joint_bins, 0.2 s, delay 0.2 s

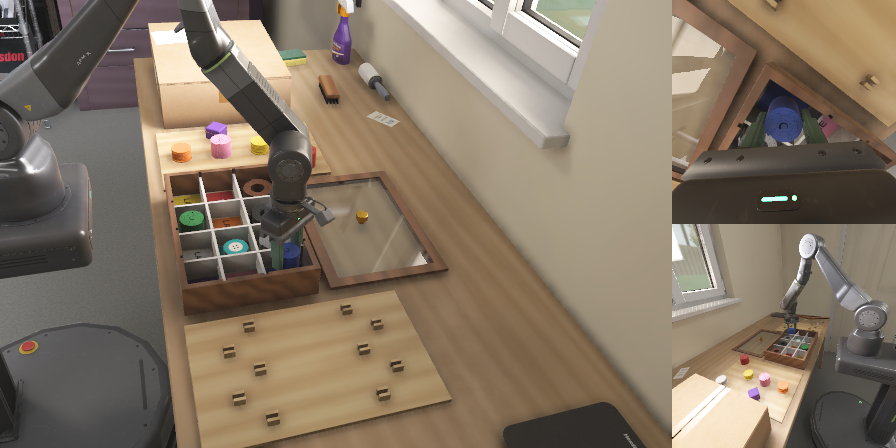R joints 17 54 86 0 40 35, 531 -211 72, 0 0 -100, -78 -62 0, 47. Torso joints 481. Base. Camera 290 -1059 853, 29 73 -62, 95 -31 8

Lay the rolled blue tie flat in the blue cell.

128 132 128 128 125 128 103 128 128 128 128
